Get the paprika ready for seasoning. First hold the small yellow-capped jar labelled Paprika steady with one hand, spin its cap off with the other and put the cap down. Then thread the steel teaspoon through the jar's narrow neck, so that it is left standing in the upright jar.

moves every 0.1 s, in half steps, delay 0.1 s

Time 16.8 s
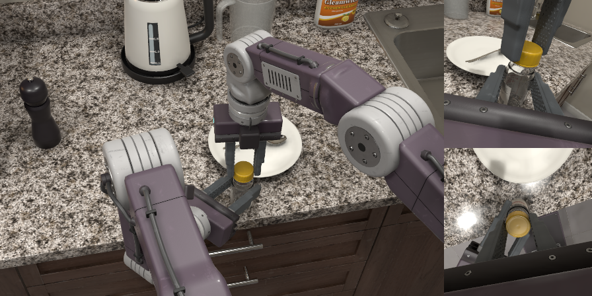C548 R513709423500600500600500506038e551630373 L515722426561524575577500437042e476642368

R557474522500556500500
R574490527500572500500
R580502526500578500500
R584514523500580500500
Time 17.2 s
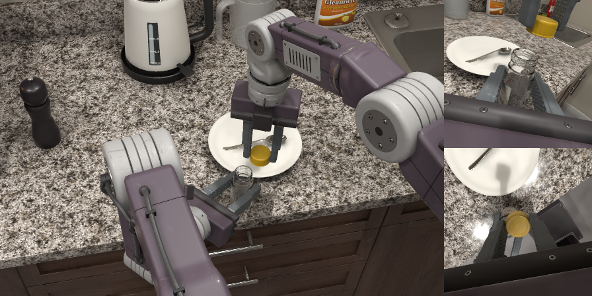C548 R522703428500600500596500471038e557624375 L515722426561524575577500437042e476642368

R583524519502580498500
R576548514502572498500
R565572512500558500500
R544588506500534500500
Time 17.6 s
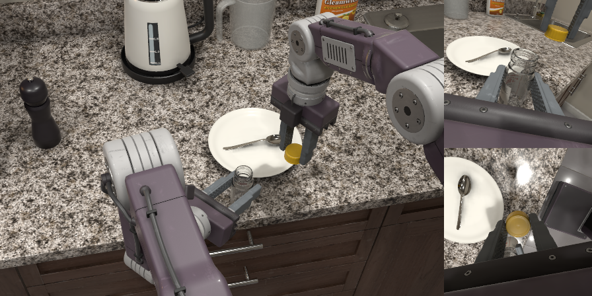C548 R539709432500600500565500424038e565620377 L515722426561524575577500437042e476642368

R525590501502514500500
R512578498
R507560497
R506536497500500500500
